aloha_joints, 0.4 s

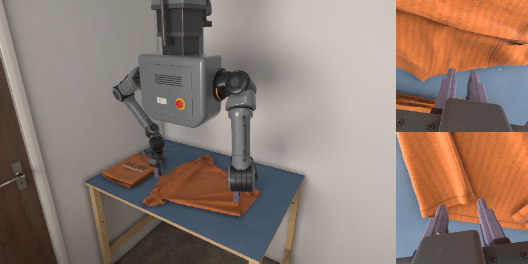R joints -32 17 -18 113 -16 -76 -70, 198 -182 63, 0 0 -100, 94 33 0, 46. L joints 44 66 -120 118 -23 -44 31, 137 305 72, 0 0 -100, -100 -5 0, 20. Torso joints 635. Base. Camera -885 -671 892, 77 52 -37, 55 -83 -1
[0.765, 1.146, -2.090, 2.060, -0.394, -0.762, 0.545, 0.22, -0.561, 0.295, -0.319, 1.965, -0.273, -1.330, -1.214, 0.49, 0.635, 0.000, 0.000, 0.000]

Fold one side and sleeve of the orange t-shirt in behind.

[0.710, 1.062, -2.093, 1.957, -0.328, -0.747, 0.510, 0.22, -0.493, 0.329, -0.375, 1.871, -0.336, -1.277, -1.283, 0.49, 0.635, 0.000, 0.000, 0.000]
